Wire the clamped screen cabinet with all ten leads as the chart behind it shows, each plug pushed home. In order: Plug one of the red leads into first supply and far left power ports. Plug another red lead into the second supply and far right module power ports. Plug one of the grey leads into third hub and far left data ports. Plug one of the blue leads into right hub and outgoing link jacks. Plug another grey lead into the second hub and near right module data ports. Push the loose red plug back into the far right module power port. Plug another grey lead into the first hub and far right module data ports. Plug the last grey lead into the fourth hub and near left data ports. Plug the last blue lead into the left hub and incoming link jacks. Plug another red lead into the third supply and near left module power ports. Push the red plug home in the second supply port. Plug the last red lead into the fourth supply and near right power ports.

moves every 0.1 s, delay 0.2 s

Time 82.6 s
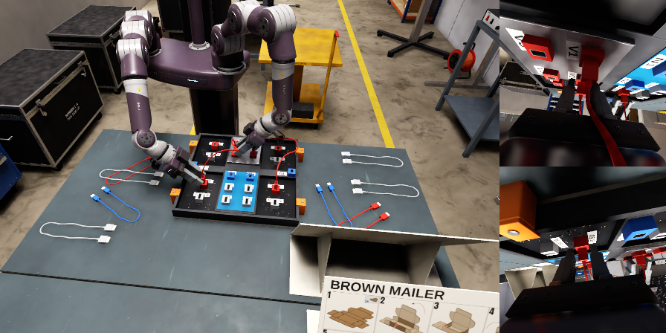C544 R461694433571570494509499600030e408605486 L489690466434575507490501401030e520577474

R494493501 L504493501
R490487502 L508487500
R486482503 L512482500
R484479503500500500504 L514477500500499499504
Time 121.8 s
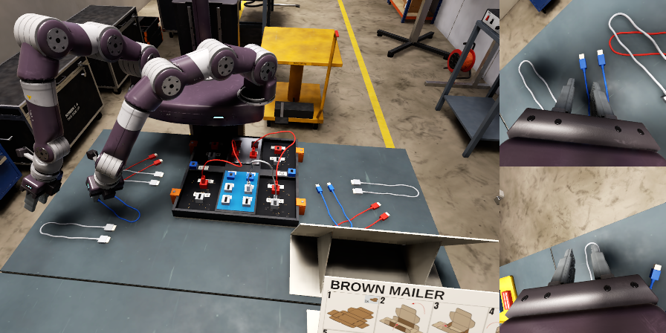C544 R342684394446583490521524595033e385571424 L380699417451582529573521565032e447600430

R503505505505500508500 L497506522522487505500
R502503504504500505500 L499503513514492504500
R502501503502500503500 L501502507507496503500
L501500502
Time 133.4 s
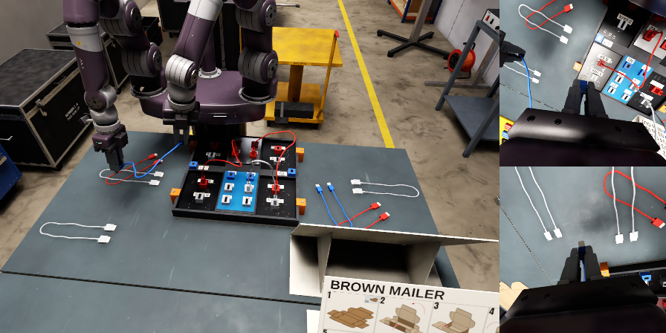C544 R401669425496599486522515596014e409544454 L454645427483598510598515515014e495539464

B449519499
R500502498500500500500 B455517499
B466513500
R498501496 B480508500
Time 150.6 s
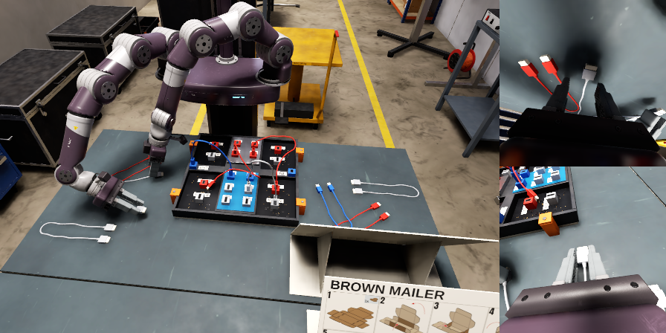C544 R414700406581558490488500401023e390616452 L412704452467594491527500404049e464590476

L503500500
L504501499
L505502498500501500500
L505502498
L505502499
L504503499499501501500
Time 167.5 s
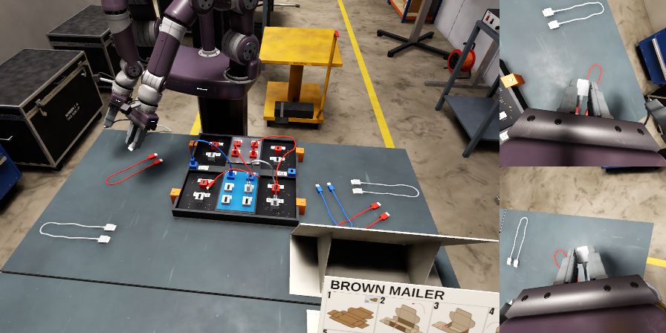C544 R374671482454585474476516596023e402553507 L408668449462591482424481562023e462561489

R532501505503507483500 L534489517527480488500
R529500502501507485500 L532487513525477490500
R527500500501507486500 L529485509524475491500
R529500498501508484500 L527476501523473492500
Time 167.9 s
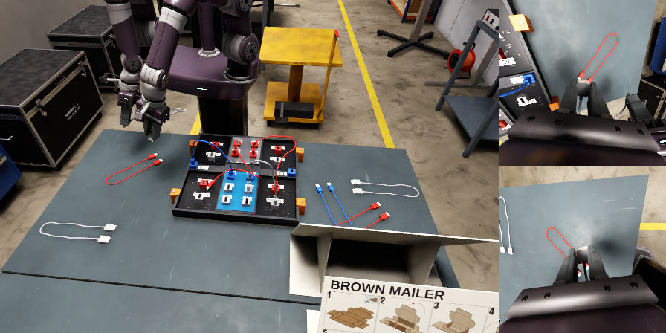C544 R387672484474595482491516598023e403549509 L422663456478597512408475531023e466555485

R531500495500509483500 L526468492521472494500
R533498491499511482500 L527462481517471496500
R535495487499512482500 L531462472515470498500
R535491482498511482500 L538471468514470500500
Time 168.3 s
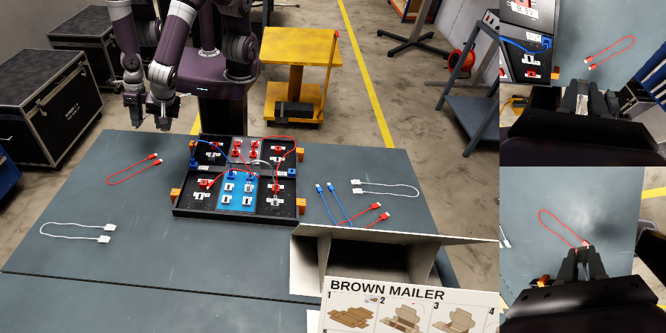C544 R400672482494599484509516598023e404548510 L434650452477592531403481485023e473551481

R535489478497511482500e501502508 L544483467514470501500e515500489
R534486474496510482500 L548491466513470503500
R533483473495508483500 L550496467511470504500
R532480471494507483500 L551499467509471505500
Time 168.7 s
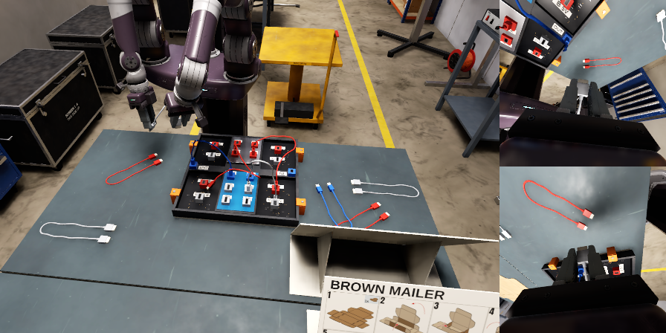C544 R414668473516597480529515595023e405548512 L452641438461585535419486442023e485551474

R532480472494505484500 L551502468507472505500
R531479470493503486500 L551503467504473505500
R530479471492501488500 L550506467502474505500
R525487480494498490500 L544521472503477504500
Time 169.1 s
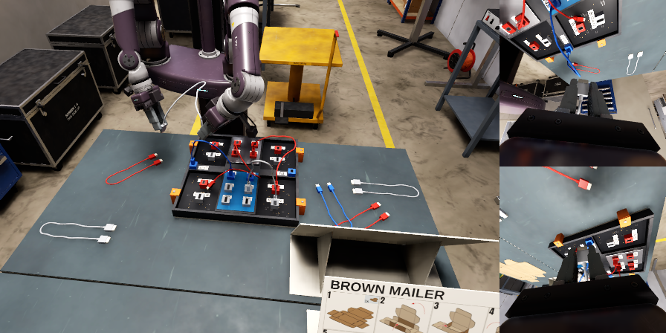C544 R428660460534589470540515591023e406549513 L474641424442578524450489414023e500556467

R520499492497495494500 L534538480505480503500
R516514504501493497500 L520552489506484502500
R516524513503492498500 L509559495507487500500
R525533516505490498500 L500558497506490499500
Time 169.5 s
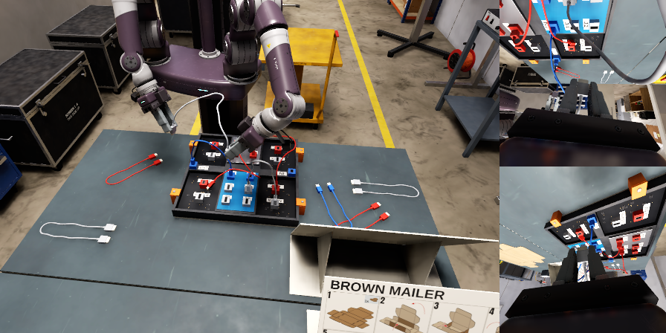C544 R438660456544585469536515592023e408552511 L489656416433573511477494403023e512567459

R535540517506487497500 L495552496504492498500
R541543518506487495500 L492544492501494497500
R542541518505488494500e523536473 L491534490499495497500
R535534517504490495500e521532480 L491524492499496498500e497511493
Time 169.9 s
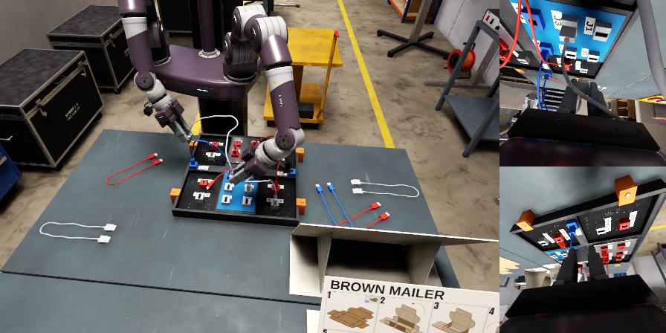C544 R452677462551585485520506598023e415565501 L488678413434574509487501401023e513581451

R525525515503493496500 L493516494499497498500
R515514511501496498500 L495509496
R507506506500498499500 L497504499499499499500
R502502503
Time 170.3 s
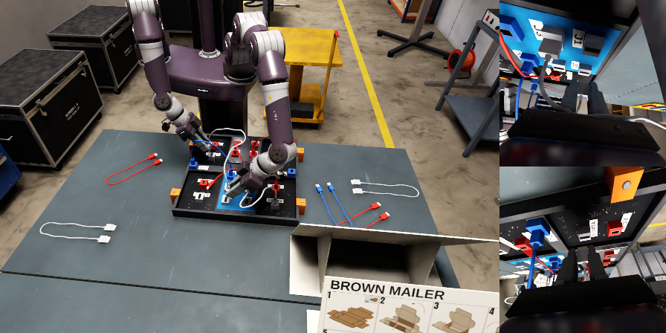C544 R463688468556582495509500600023e422575495 L485685410435576507491501400023e512586448

L499500501
hold
hold
hold
hold
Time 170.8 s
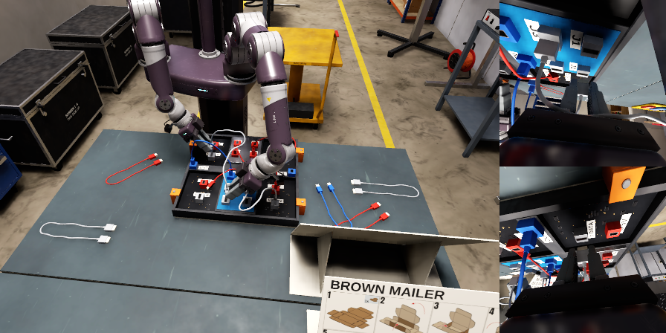C544 R464689468557582495508500600023e423576495 L485686410436576506491500400023e512586448

hold
R499500501 L498499502
R498500502
hold
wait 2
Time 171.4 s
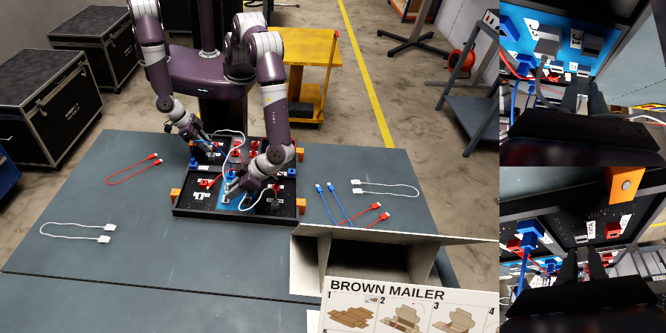C544 R463689469557582495508500600023e422576495 L485686410436576506491500400023e511586448

R499500501 L499500502
R498502501 L497501502
R497504502501500500500 L496503502500501500500
R497505502501501501500 L496504502501502500500
R498505501 L497504502
R499505501 L498504501
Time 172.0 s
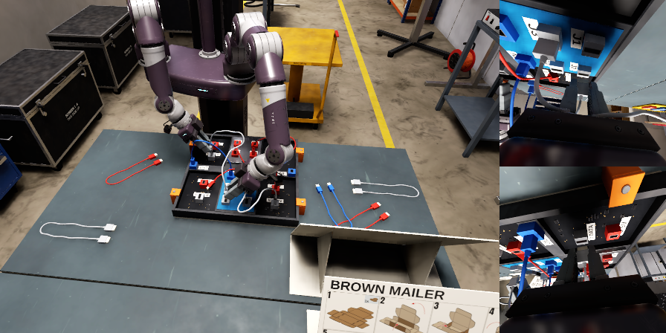C544 R463690469557582496508499600023e422578494 L484687411436576507490500400023e511588448

R499504502 L499503501
R499503502 L499503501
R499502501 L499503502
R500503501 L499503502
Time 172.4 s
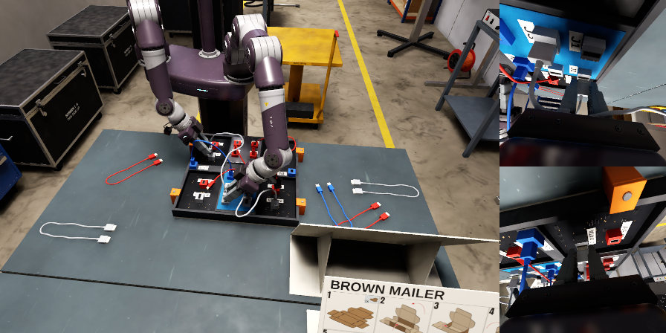C544 R463693469556583495509499600023e422579493 L483689411436576508490501401023e511589447

R500503501 L499503502
R500504501 L499503501
hold
hold
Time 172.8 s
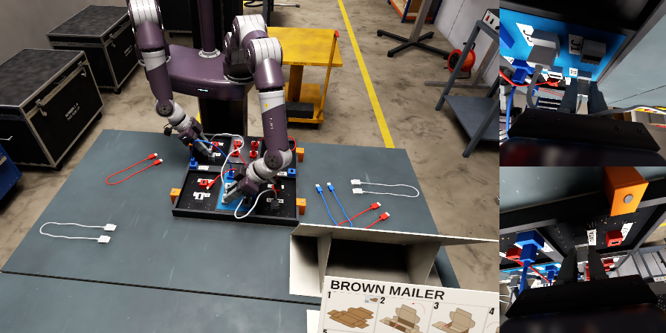C544 R462693469557582495509499600023e422580493 L483690411436576507490501401023e511590447

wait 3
R500503501
R500502501
R499502501
hold
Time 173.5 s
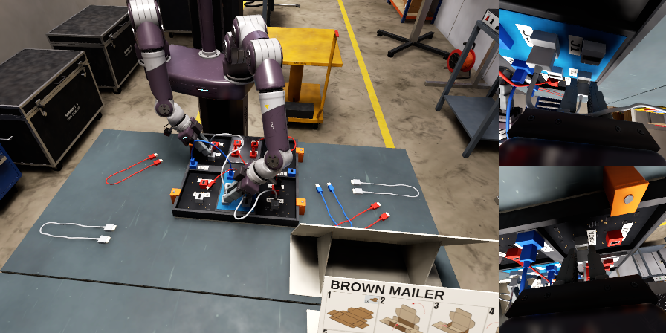C544 R462693469556582495509499600023e422580493 L483690411435576508490501401023e511590447

R500502502
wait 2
R501502502
R501502501
hold
R500502500
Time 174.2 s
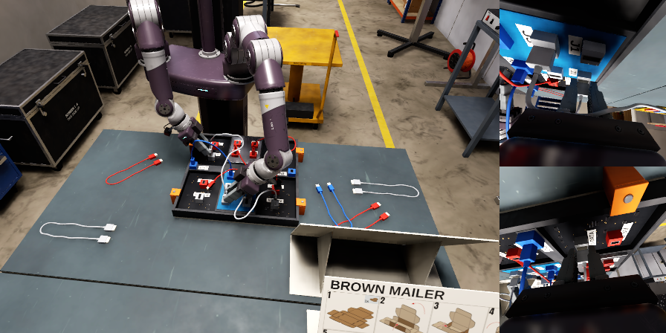C544 R463693469556583495509499600023e423580493 L483690411435576508490501401023e511590447

hold
R500502499
R499502499
R498502500
R497502501
hold
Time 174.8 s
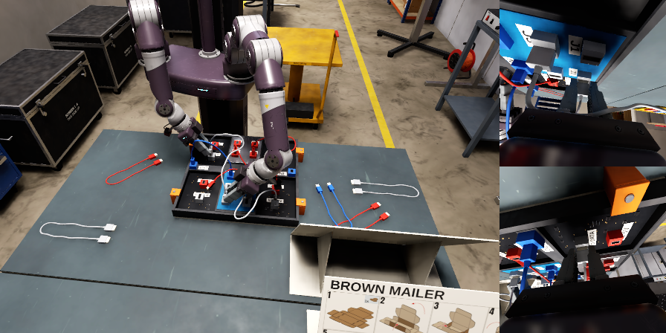C544 R463693469557582496509499600023e422580493 L483690411435576507490501401023e511590447

R497502502
R497502504
R498503505
hold
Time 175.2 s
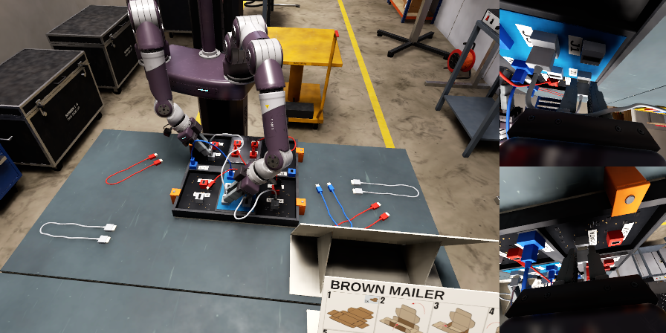C544 R462693469557582495509499600023e422580493 L483690411435576508490501401023e511590447

R500502505
R501503506
R502503506
R503503505
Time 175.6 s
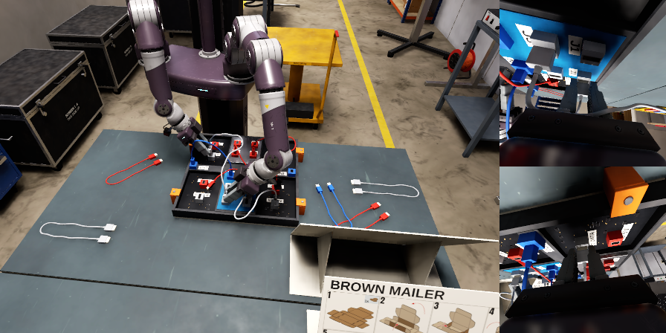C544 R462693469556582495510500600023e422580494 L483690411435576508490501401023e511590447

R503502503
R504503503
hold
R503502502
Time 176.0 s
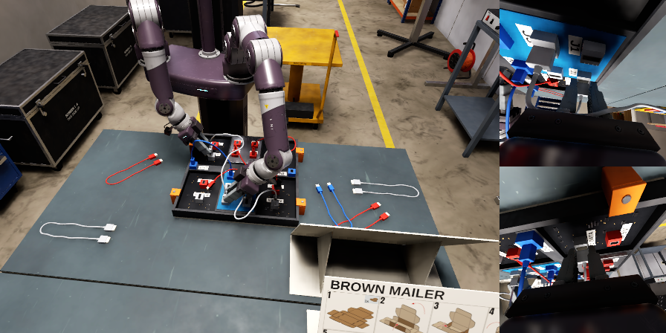C544 R463693469556583495510500600023e423580494 L483690411435576508490501401023e511590447

R502502501
R501502500
R500502502
R500503503
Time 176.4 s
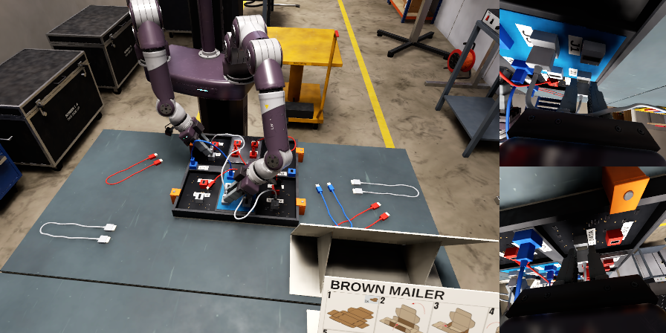C544 R463693469556583495509499600023e423580493 L483690411435576508490501401023e511590447

hold
R499503503
R499503502501501501500
R499504502500502501500
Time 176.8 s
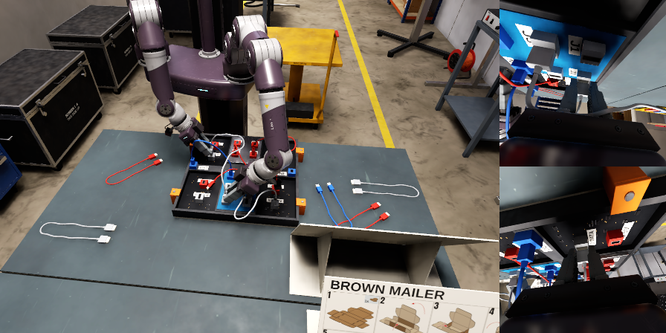C544 R463694469557582495510500600023e423580494 L483690411435576508490501401023e511590447

hold
R499504502
R499505502500500501500
R499505502499501501500
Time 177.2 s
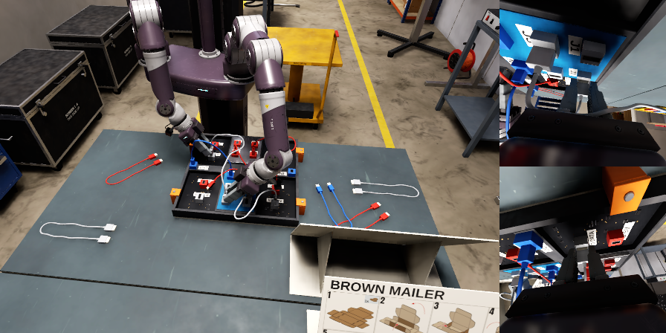C544 R463694469557582493511500599023e423581494 L483690411435576507490501401023e511590447

R500505501
R500506501499500501500
R500507501499500500500
hold
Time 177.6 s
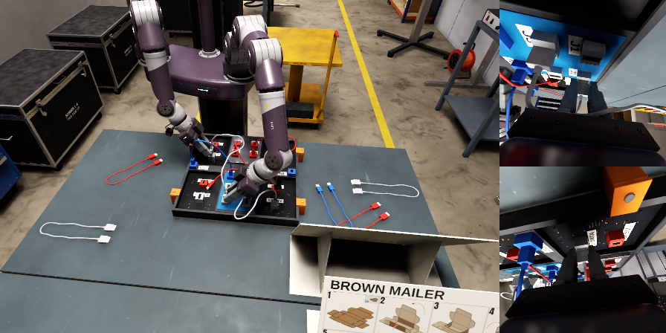C544 R463694469557582492512501599023e423581494 L483690411435576507490501401023e511590447

R500504501
R500506501
R499507501
hold
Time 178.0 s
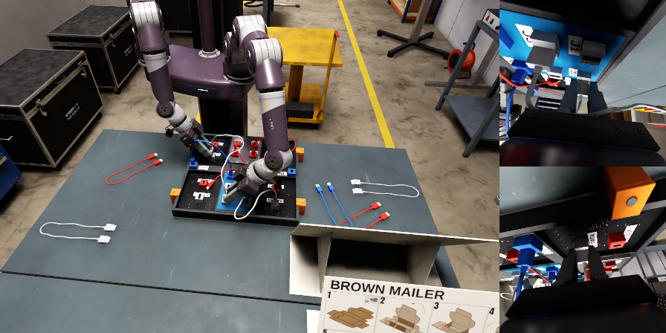C544 R463695469558581491512502599023e423582494 L483690411435576507490501401023e511590447

R499508501
R499508502500500501500
hold
R500507502500500501500
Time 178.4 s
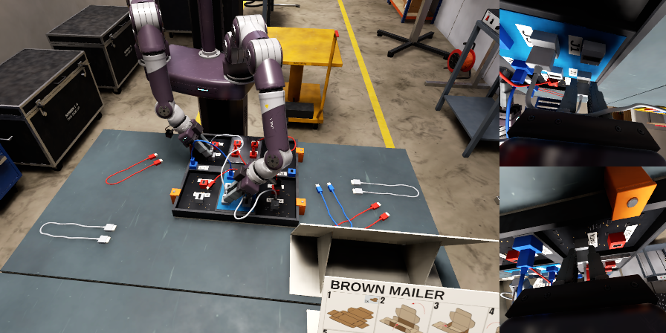C544 R463695469559580491512502599023e422583494 L483690411435576507490501401023e511590447

R500507502500500500500
R500500500 L500500500500500500500
hold
hold
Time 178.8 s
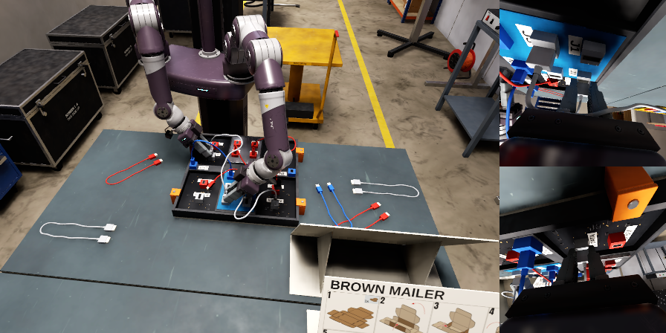C544 R463695469560579492512501599023e421583494 L483690411435576508490501401023e511591447

hold
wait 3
R500501500 L499503500
R500503500 L499505500
R500504500e499505503 L500507500e500504498
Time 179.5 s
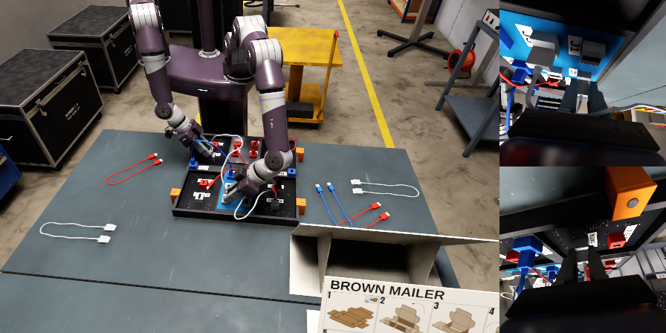C544 R463695469560580492512501599023e422583494 L483691411435576508489501401023e511591446

Re499506504 L499508500
R500505500
hold
hold
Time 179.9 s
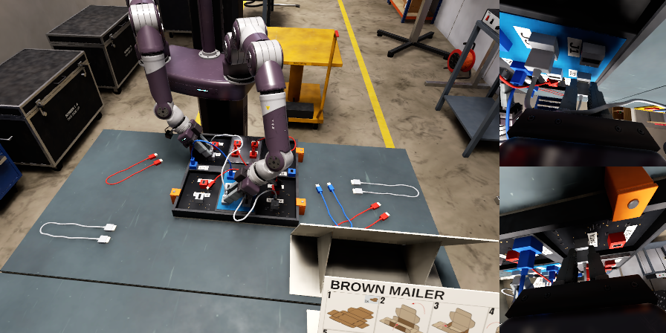C544 R463695469560579492512501599023e421584495 L483691411434575507490501401023e511592446

hold
hold
hold
hold
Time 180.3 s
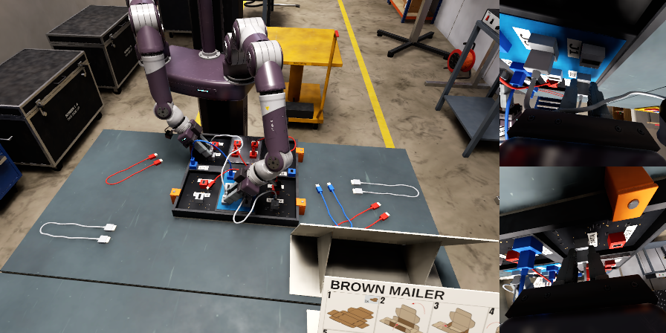C544 R463695469561579492512501599023e421584495 L483692411435575507490501401023e511592446

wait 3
L499504500
L500506500
L500507501
L500507501
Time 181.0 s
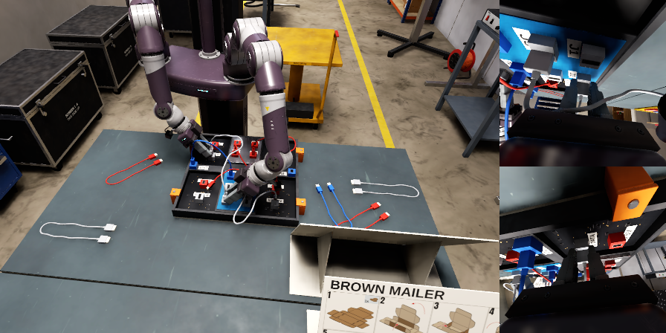C544 R463695469561579492512501599023e421584495 L483692411435575508489501401023e511592446

L500508501
hold
hold
hold
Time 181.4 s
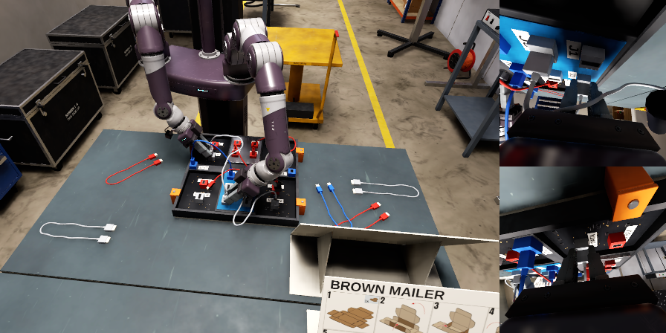C544 R463695469561579492512501599023e421584495 L483692411434575507490501401023e512593446

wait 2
R500502500500500501500 L500503500500499499500
R500500500499500500500 L500498500499499500500
L500496500
R500499500499500500513 L501496500499500500513
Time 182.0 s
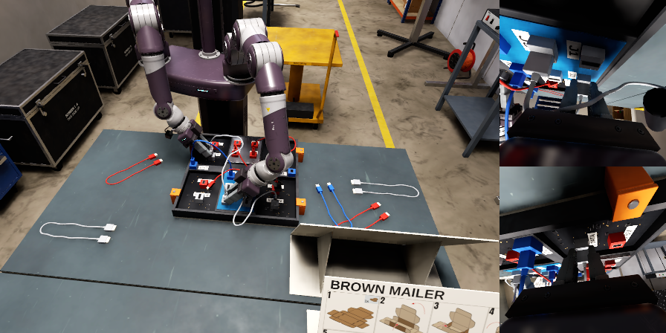C544 R463695469561579492512501599023e421584495 L483692411434575507490501401023e512592446

hold
hold
L499499502
R498498502 L500498502
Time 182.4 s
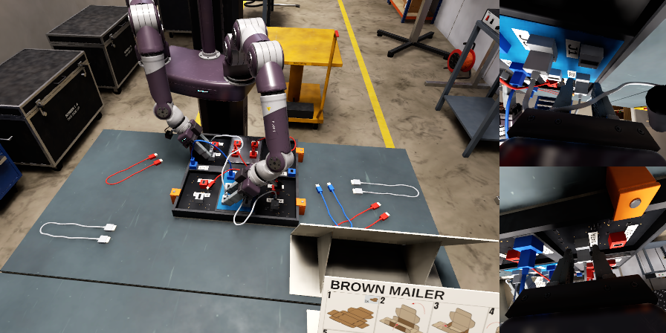C544 R463695468561579491512502599036e421584495 L484691410434575507490500401036e512591446

R495493502 L503493501
R492487503 L508487500
R488481503 L512482500
R487478503 L513478500
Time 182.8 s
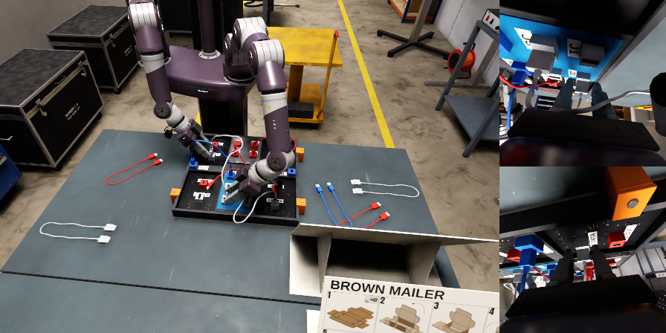C544 R462693469561579491512502599036e419581496 L485689410434575507490500400036e513589447

R491473502500498499500 L509475500499501500500
R495469501500495498500 L505473500499502501500
R495461501500492498500e490476513 L504468500498504501500
R493455503500490499500 L504461500496505501500
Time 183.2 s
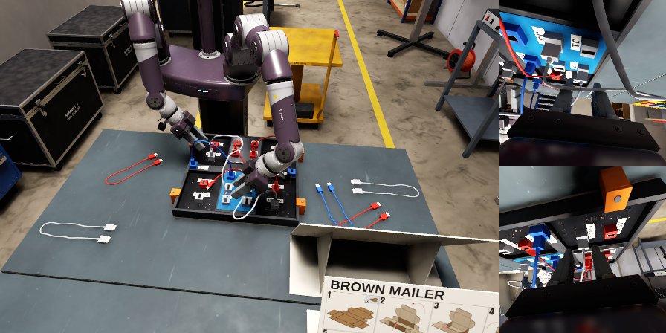C544 R458683469562578492510502599036e415572500 L490680410434575506489499401036e515583450

R489453507501488501500 L505457501496505501500
R486456509501487504500 L506457503496505501500
R482458509501487507500e494468515 L506457503496505500500e500487507
R480461509500487509500e497483507 L505459503496504500500e499478513
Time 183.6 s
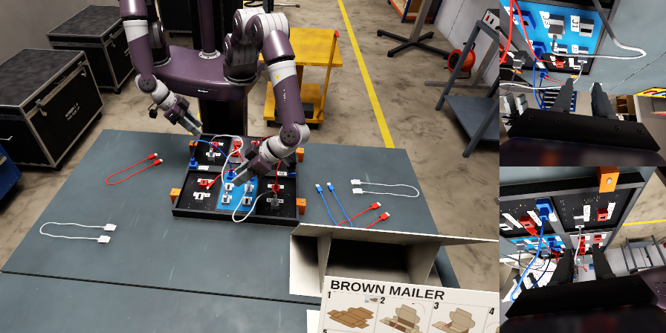C544 R454664470562578501496502600036e411559508 L492664409433574507483493402036e514572455

R481468508499490510500e497477518 L504465503496503500500e500486506
R483474506498493510500e499488511 L503473503497503500500e499485509
R490485504499496506500e500491510 L502485503e500495503
Re500498502 L501494502499501500500e500497501
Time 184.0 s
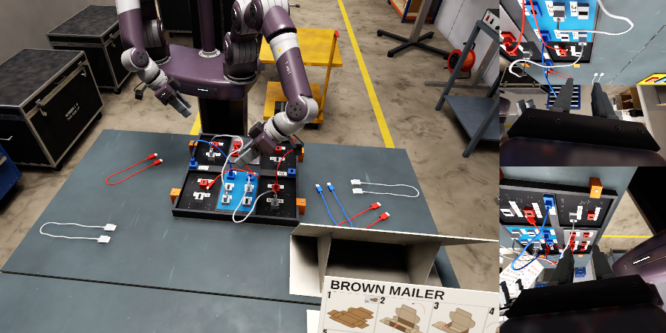C544 R447649473551586508480502598036e409548516 L494648410433574506478488403036e514564461

hold
hold
hold
B501500501
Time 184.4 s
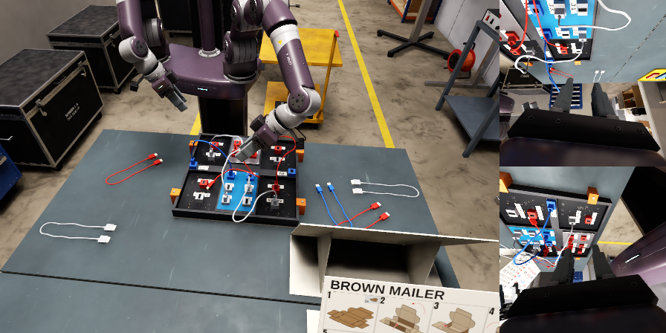C544 R445647473548587509477502597036e409548517 L495645410433574506476487404036e514563461

B506500510
B515501527
B524502544
B532503556
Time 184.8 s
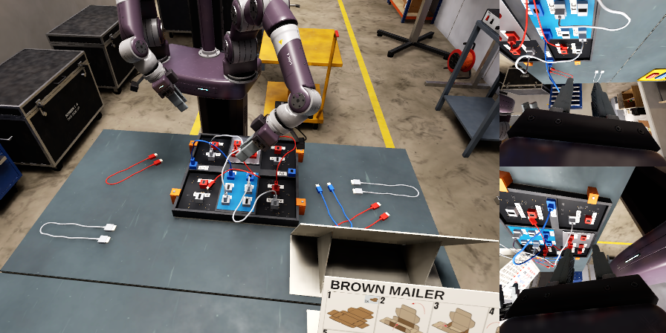C544 R446647472548587510475502597036e409548512 L497645410433574504478486403036e516563461

B535504562
B535504562
B529503552
B522502539
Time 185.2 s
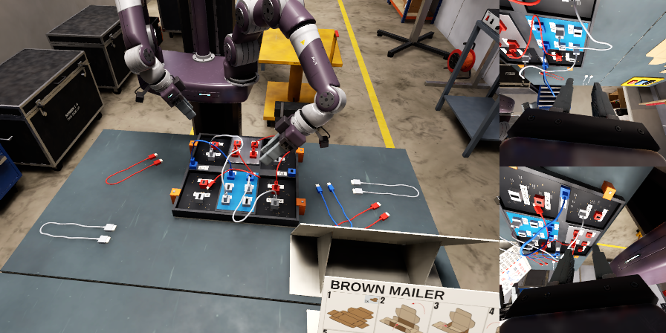C544 R456647458545587518460502591036e413548491 L517646405434574493495487401036e527563459

B511501521
hold
hold
R498499502500500500500
